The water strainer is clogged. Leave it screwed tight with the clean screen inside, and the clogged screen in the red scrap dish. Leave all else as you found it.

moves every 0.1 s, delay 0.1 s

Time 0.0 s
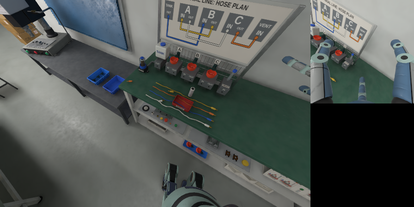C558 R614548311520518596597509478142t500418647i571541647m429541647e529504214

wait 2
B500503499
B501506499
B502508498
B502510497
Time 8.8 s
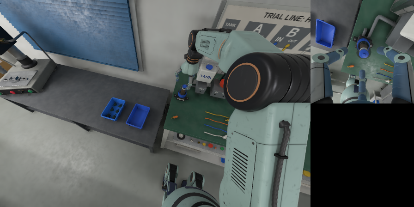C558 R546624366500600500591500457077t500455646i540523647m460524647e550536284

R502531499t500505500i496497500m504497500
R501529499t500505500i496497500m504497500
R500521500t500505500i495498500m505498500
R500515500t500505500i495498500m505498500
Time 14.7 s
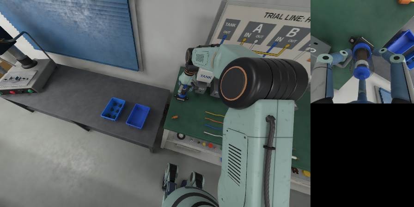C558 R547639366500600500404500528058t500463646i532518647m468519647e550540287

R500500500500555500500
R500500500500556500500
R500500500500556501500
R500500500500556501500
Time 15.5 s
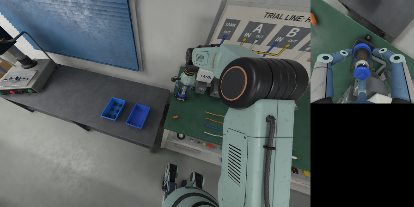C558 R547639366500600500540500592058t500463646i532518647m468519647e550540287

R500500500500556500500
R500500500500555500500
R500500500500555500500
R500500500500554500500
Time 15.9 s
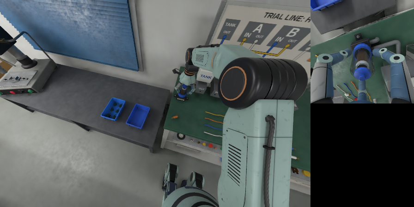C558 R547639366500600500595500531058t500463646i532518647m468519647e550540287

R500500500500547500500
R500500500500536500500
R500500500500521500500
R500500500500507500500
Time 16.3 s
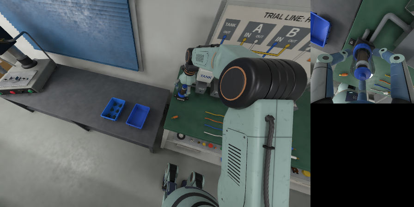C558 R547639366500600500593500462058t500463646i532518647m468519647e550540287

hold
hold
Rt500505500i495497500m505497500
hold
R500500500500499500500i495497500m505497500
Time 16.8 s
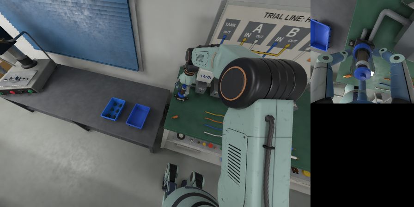C558 R547639366500600500590500457053t500465646i530517647m470518647e550540287

R500500500500497500500t500505500i495497500m505497500
R500500500500489500500i499500499m501499499
R500500500500479500500t500502500
R500500500500465500500t500509497i486491495m514493495
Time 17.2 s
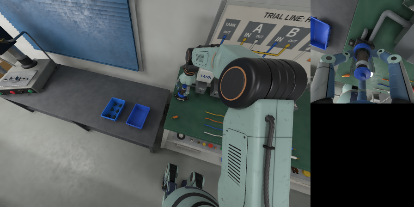C558 R547639366500600500593500464047t500469647i528516647m472515647e550540287

R500499500500454500500t500519492i474484487m527486487
R500499500500449500500t500526488i466479480m535481480
R500499500500446500500
R500499500500447500500m534483480
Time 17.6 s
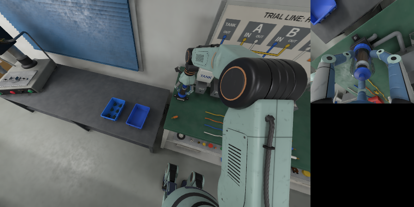C558 R547639365500600500596500527043t500471646i526515646m473514646e550540287

R500499500500448501500
R500499500500447501500i468481481m535484480
R500499500500447500500
R500499500500446500500
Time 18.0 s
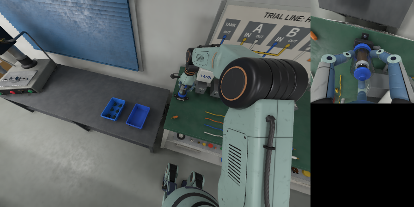C558 R547639365500600500549500587043t500471646i526515646m474514646e550540287

R500499500500446500500
R500499500500446500500
R499499500500448500500
R499499501500447500500
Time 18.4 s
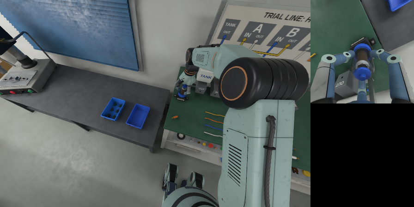C558 R547639365500600500471500596043t500471646i526515646m474514646e550540287

R499499500500447500500
R499499500500447500500
R499499500500446500500
R499499500500446500500
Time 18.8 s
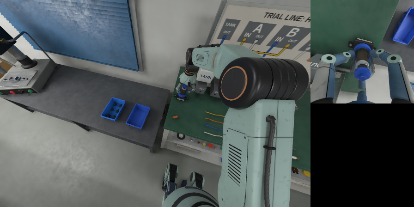C558 R547639365500600500407500536043t500471646i526514646m474514646e550540287

R499499500500447500500
R499499500500447500500
R499499500500448500500
R499499500500447500500t500525488i467482481m534485481
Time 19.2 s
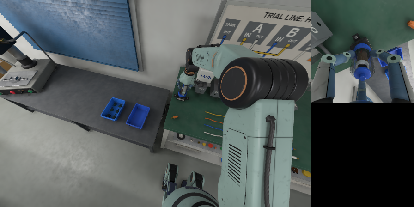C558 R547639366500600500405500467043t500471646i526514646m474514646e550540287

R499499500500449500500
R499499500500454500500
R500499500500464500500
R500499499500479500500
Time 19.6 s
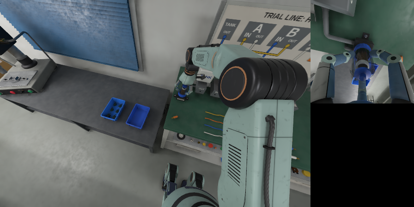C558 R547639366500600500453500412043t500471646i527514646m475514646e550540287

hold
hold
hold
Rt500513495i481490492m519492492
R500499500500501500500t500501500i499500500m501500500
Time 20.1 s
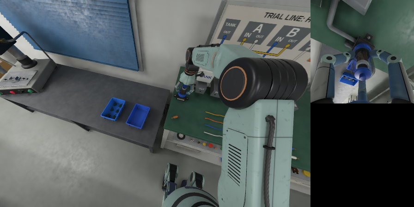C558 R547639366500600500471500404043t500471646i526514646m474515646e550540287

R500499500500504500500t500498500i502501500m498501500
R500499499501508500500t500496500i503502500m497502500
R500500499501521500500t500494500i504503500m495503500
R500500500500536500500t500494500i504503500
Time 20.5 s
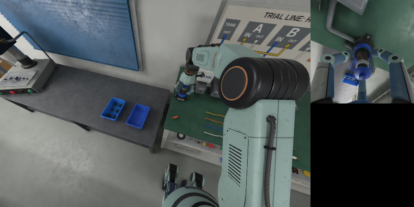C558 R547638366500600500461500408050t500467646i530516647m472516646e550540286

R500501500499547500500t500497500i502502500
R500501500500553500500
R500500500500556500500
R500499500500555500500
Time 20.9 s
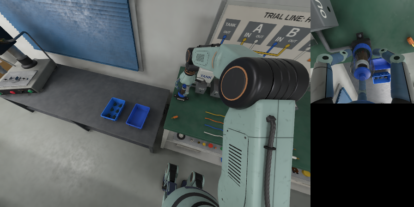C558 R547639366500600500410500457058t500463646i532518647m468518647e550540286

R500500500500556500500
R500500500500555500500
R500500500500555501500
R500500500500556501500
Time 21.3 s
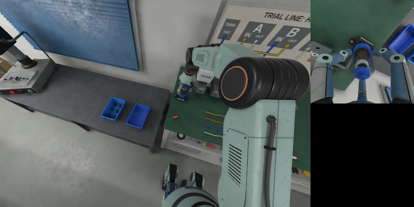C558 R547639366500600500412500548058t500463646i532518647m468518647e550540286

R500500500500556500500
R500500500499556500500
R500500500499555500500
R500500500500555500500
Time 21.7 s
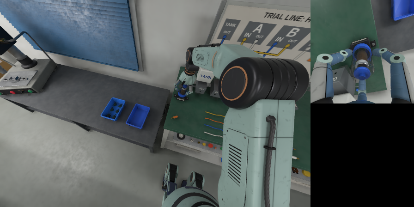C558 R547639365500600499478501598058t500463646i532518647m468518647e550540287

R500500500501556500500
R500500500500556500500
R500500500500556500500
R500500500500556500500
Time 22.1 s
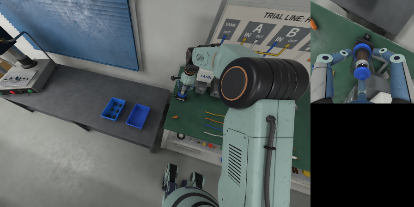C558 R547639366500600500549500587058t500463646i532518647m468518647e550540287

R500500500500555500500
R500500500500557500500
R500500500500557500500
R500500500500554500500
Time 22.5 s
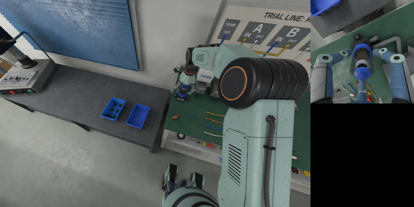C558 R547639365500600500598500520058t500463646i532518647m468518647e550540287

R500500500500546500500
R500500500500537500500
R500500500500520500500
R500500500500507500500
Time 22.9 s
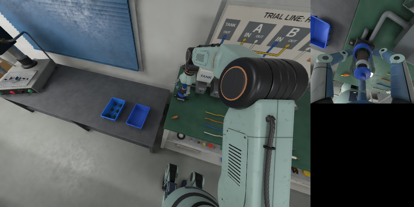C558 R547639365500600500591500458058t500463646i532518647m468518647e550540287

hold
hold
Rt500504501i495498500m504498500
hold
R500500500500499500500t500504500i495497500m504497500
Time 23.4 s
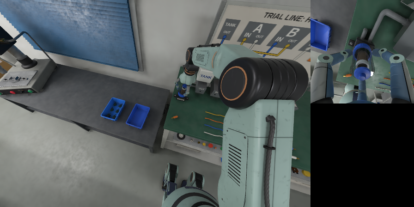C558 R547639365500600500590500457052t500466647i529517647m471517647e550540287

R500500500500497500500t500506500i496497500m504497500
R500500500500490500500i499499500m504498500
R500500500500479500500t500501500m501500500
R500500500500465500500t500510496i486491494m513493495
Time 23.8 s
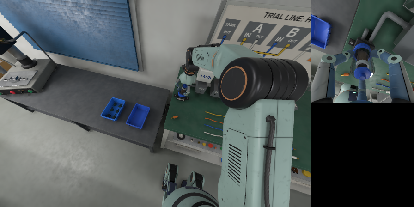C558 R547639365500600500596500473047t500469647i528517647m473515647e550540287

R500500500501453500500t500520492i474484487m525486488
R500500500501448500500t500527487i467479479m533482480
R500499500500448500500i468479481
R500499500500447500500
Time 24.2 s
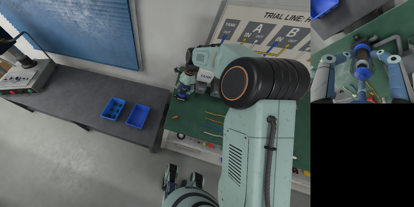C558 R547639365500600500593500536043t500471646i525516646m474514646e550540286

R500499500500447500500m532483481
R500499500500446500500
R500499500500447500500
R500499500500448500500
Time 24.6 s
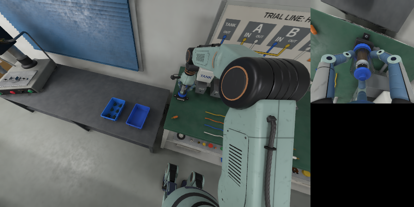C558 R547639365500600500530500595043t500471646i525516646m474514646e550540286

R499499500500447500500
R499499500500447500500
R499499500500447500500i470478481m533484481
R499499500500447500500
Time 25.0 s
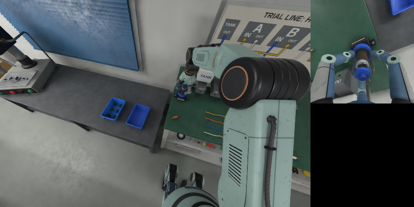C558 R547639365500600500452500588043t500471646i525516646m474514646e550540286

R499499500500447500500
R499499500500446500500
R499499500500447500500
R499499500500448500500
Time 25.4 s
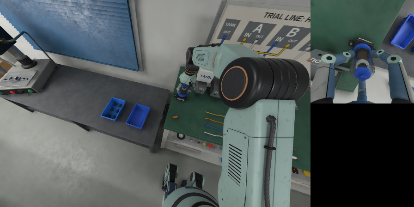C558 R547639365500600500407500536043t500471646i525516646m474514646e550540286

R499499500500447500500
R499499500501447500500
R499499500501447500500
R500499500500446500500
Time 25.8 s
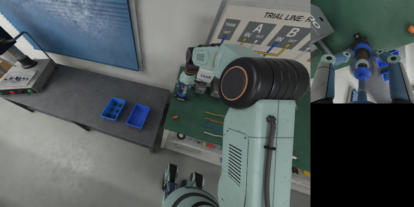C558 R547638366500600500409500458043t500470646i526515646m475514646e550540286

R500499500500449500500
R500499500500455500500
R500499500500464500500
R500499500500480500500
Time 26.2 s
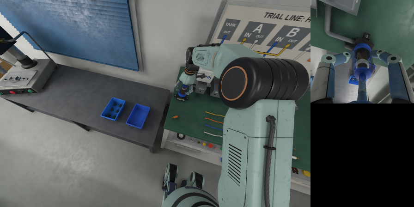C558 R547638366500600500459500409043t500471646i526515646m475514646e550540286

R500499500501493500500
hold
hold
hold
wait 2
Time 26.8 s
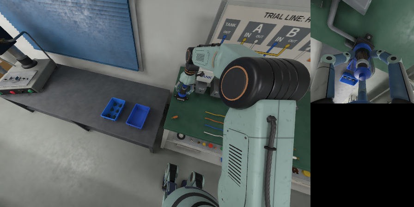C558 R547638365500600500470500404043t500471646i526515646m475515646e550539286

R500498500
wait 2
R500498500500501500500t500513495i483488493m517491493
Rt500499500i499500500m501500500
R500498500500503500500t500498500i501501500m498501500
R500499500500508500500t500496500i503502500m497502500
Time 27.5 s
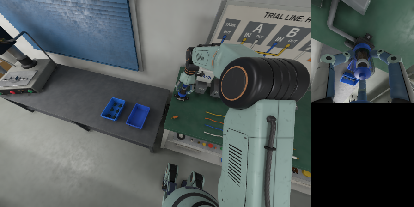C558 R547638366500600500469500405046t500469646i527516647m474515646e550540286

R500500500500521500500t500495500i504503500m495503500
R500500500500536500500t500495500i504503499m495503500
R500500500500547500500t500497500i503501500m496502500
R500500500500553500500i501500500
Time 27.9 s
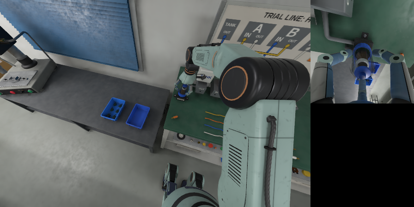C558 R547638366500600500435500424057t500463646i531519646m469518646e550540286

R500500500500555500500
R500500500500555500500
R500500500500555500500
R500501500500556500500
